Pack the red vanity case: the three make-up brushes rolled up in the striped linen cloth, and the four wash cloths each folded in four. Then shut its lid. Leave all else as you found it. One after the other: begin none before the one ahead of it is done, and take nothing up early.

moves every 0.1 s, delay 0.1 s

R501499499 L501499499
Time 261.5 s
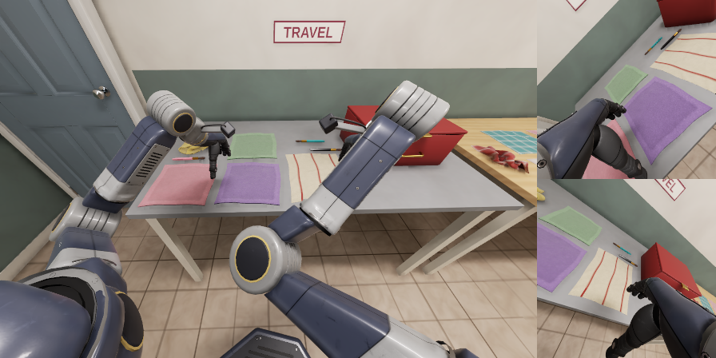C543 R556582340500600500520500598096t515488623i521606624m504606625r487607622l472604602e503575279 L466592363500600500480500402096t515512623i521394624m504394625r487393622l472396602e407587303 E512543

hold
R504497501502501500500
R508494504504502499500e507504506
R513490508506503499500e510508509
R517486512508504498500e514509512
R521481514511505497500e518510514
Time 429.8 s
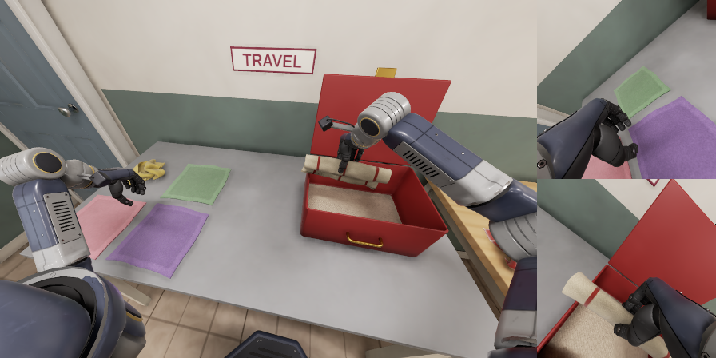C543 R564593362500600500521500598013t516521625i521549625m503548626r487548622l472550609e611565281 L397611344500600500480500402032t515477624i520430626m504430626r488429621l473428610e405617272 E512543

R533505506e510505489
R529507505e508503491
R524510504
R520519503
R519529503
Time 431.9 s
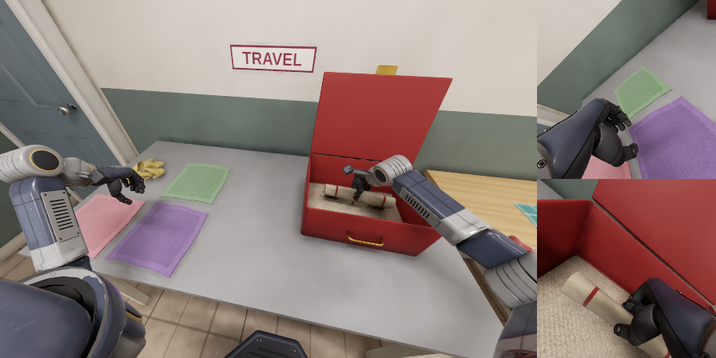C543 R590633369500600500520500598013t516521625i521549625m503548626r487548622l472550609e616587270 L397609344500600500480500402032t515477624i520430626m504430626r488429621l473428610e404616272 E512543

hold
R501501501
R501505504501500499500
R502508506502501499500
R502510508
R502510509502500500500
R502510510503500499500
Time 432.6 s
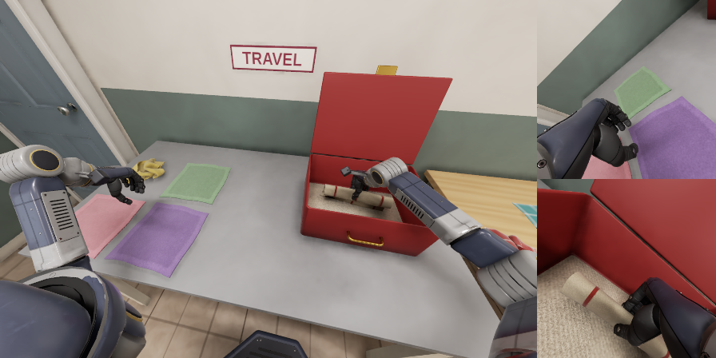C543 R590637373501600502521498598013t516521625i521549625m503548626r487548622l472550609e613589272 L397609344500600500480500402032t515477624i520430626m504430626r488429621l473428610e404616272 E512543

R503509510503500499500
R503509509503500500500
R502509509504500499500
R502509509504500499500
R502508506503500500500
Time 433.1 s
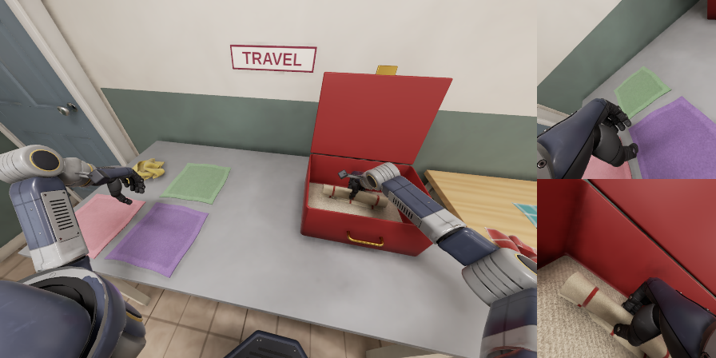C543 R591643379502600508521492597013t516521625i521549625m503548626r487548622l472550609e610592274 L397609344500600500480500402032t515477624i520430626m504430626r488429621l473428610e404616272 E512543

R501505504502500500500
R501502501
hold
hold
R500499499
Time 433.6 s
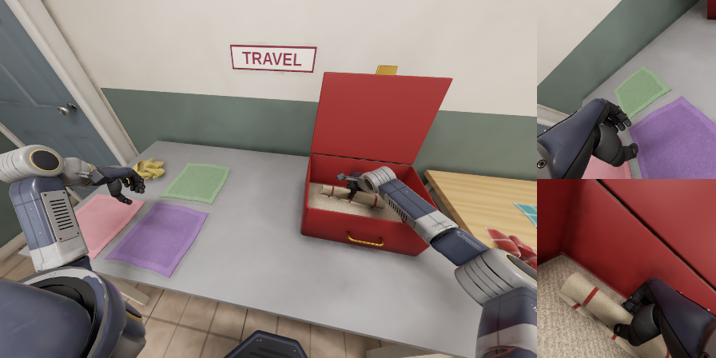C543 R592645381502599510521490597013t516521625i521549625m503548626r487548622l472550609e609593275 L397609344500600500480500402032t515477624i520430626m504430626r488429621l473428610e405616272 E512543

hold
hold
R501501499
R501502499
R500503499
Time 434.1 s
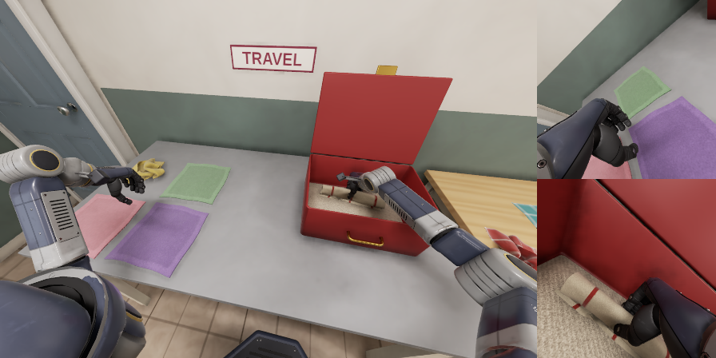C543 R592645381502599510521490597013t516521625i521549625m503548626r487548622l472550609e609593275 L397609344500600500480500402032t515477624i520430626m504430626r488429621l473428610e405616272 E512543

R500504499
R500504499
R500505499
R500506499
R500499499
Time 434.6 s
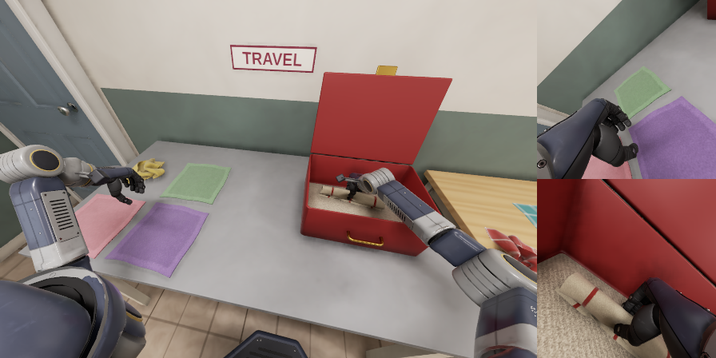C543 R592647382502599510521490597012t515521625i521549625m503548626r487548622l472550609e609594275 L397609344500600500480500402032t515477624i520430626m504430626r488429621l473428610e405616273 E512543

hold
hold
hold
hold
hold
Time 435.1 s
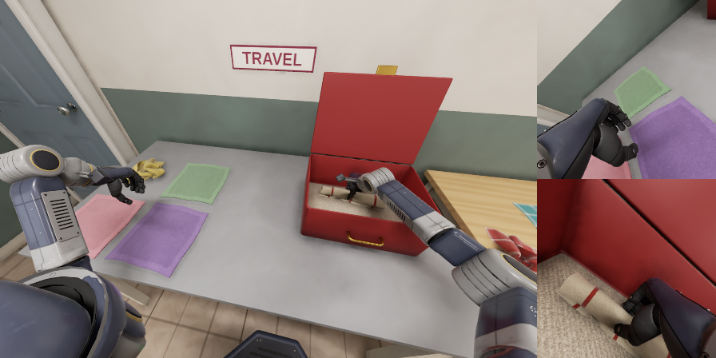C543 R592647381502599510521490597012t515521625i521549625m503548626r487548622l472550609e609594275 L397609344500600500480500402032t515477624i520430626m504430626r488429621l473428610e405616272 E512543

hold
R500500498501500500500t501522495i499491497m501496498r501500500
R500500497t501512497i500504500m500508500r499510502l498509502
R500500496t500498499i501523502m500526502r499527502l497524502
R500500496t500489499i500532501m500536501r500530501l500532500
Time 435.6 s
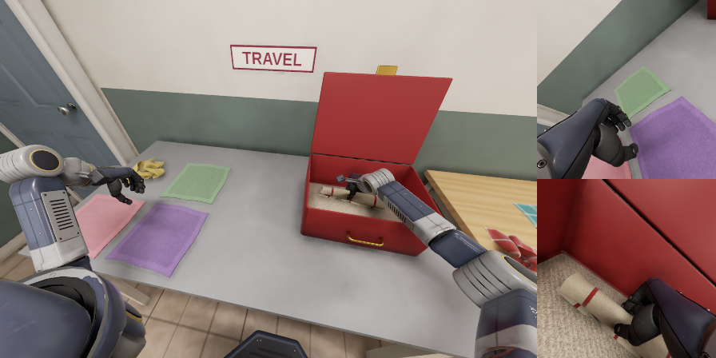C543 R592647381502599511521489597013t515523625i522551626m503552626r487553623l471554611e609594274 L397609344500600500480500402032t515477624i520430626m504430626r488429621l473428610e405616272 E512543

R500499497t500484500i499530498m501527499r501521499
R500499497t500489500r502509498l502513498
R500499497i499507499r501507498l502507499
R500499496i500501500l501504499
R500499496
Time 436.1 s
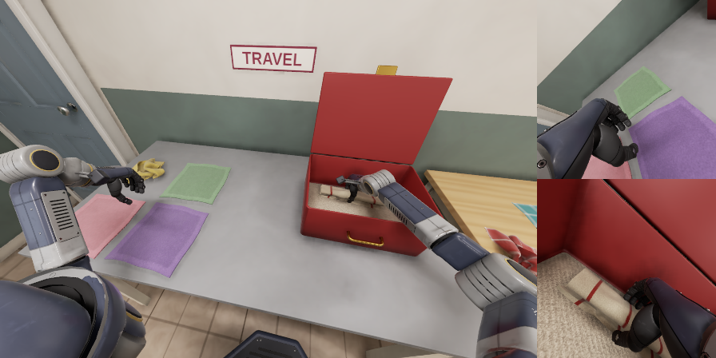C543 R592647379502599511521489597058t515510624i521584625m504583625r488581622l472585610e610595273 L397609344500600500480500402032t515477624i520430626m504430626r488429621l473428610e405616272 E512543

hold
R500500497
R500500496
R500499496
R500499497
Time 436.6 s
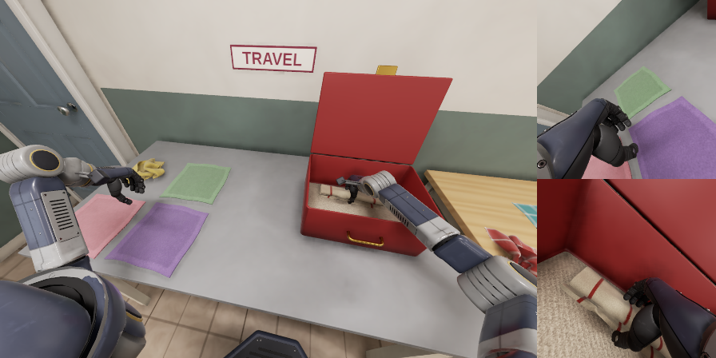C543 R592647378502599511521489597058t515510624i521583625m504583625r488584622l473586609e611595272 L397609344500600500480500402032t515477624i520430626m504430626r488429621l473428610e405616272 E512543

R499500497
R499500497
hold
hold
hold
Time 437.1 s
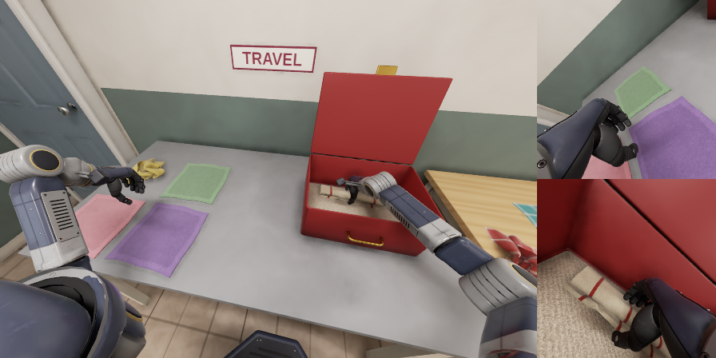C543 R591647377502599511521489597058t515510624i521583625m504583625r488584622l473586609e611595271 L397609344500600500480500402032t515477624i520430626m504430626r488429621l473428610e405616272 E512543

hold
R500492498
R500484498499500500500
R500477498
R500472498499500500500e505483504
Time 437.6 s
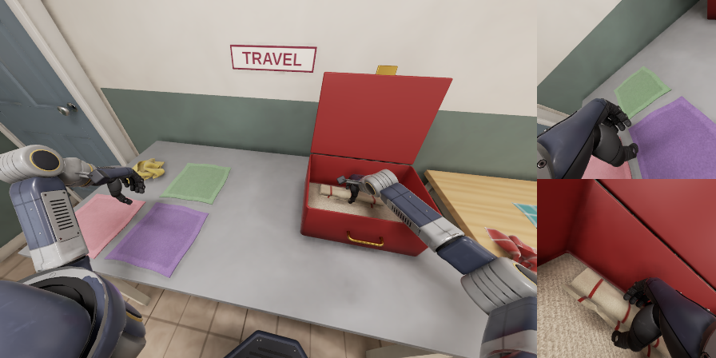C543 R591642377502599510521490597058t515510624i521583625m504583625r488584622l473586609e612593272 L397609344500600500480500402032t515477624i520430626m504430626r488429621l473428610e404616272 E512543

R500470496498500500500e505482504
R499470495498500501500e503485505
R498470495498500501500e503486503
R498470495498500500500e502485504
R497471494498500500500e502484504
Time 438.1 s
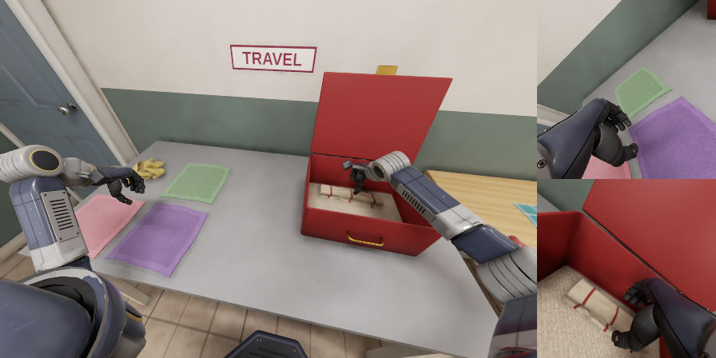C543 R590626375502600507521493597058t515510624i521583625m504583625r488584622l473586609e614584273 L397609344500600500480500402032t515477624i520430626m504430626r488429621l473428610e404616272 E512543

R497472493498500501500
R498477494498500501500
R499485495
R499493497
R500497498
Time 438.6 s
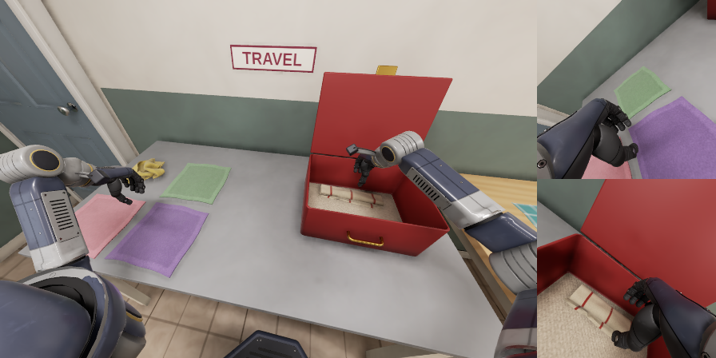C543 R589615373501600504521496598058t515510624i521583625m504583625r488584622l473586609e615579274 L397609344500600500480500402032t515477624i520430626m504430626r488429621l473428610e405616272 E512543

hold
hold
R502506501
R503513502
R504520503500501500500
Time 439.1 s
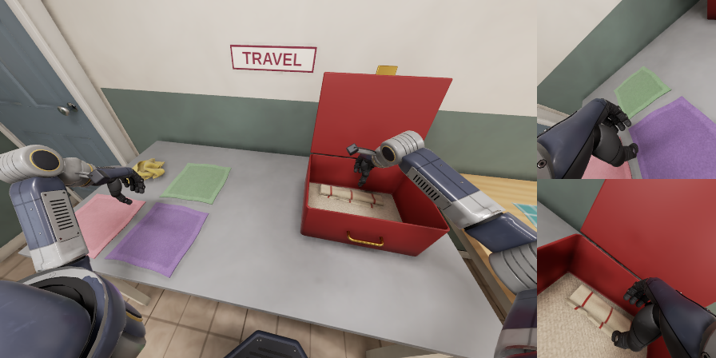C543 R589617373501600504521496598058t515510624i521583625m504583625r488584622l473586609e615580274 L397609344500600500480500402032t515477624i520430626m504430626r488429621l473428610e405616272 E512543

R504524504501502500500
R504526504501502500500e496510501
R504527503501502499500
R503526502501502500500
R503526502501502500500
